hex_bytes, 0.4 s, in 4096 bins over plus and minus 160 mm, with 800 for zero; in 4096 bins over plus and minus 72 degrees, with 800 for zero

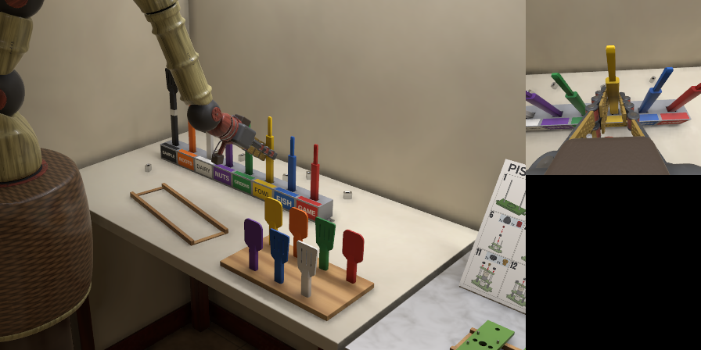R 10 749 1786, 55 60 58, 73 0 -69, 21. Base. Camera 889, 0 42 91, 100 0 0

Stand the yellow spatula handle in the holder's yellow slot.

6D08008E3800800800FFF800800800
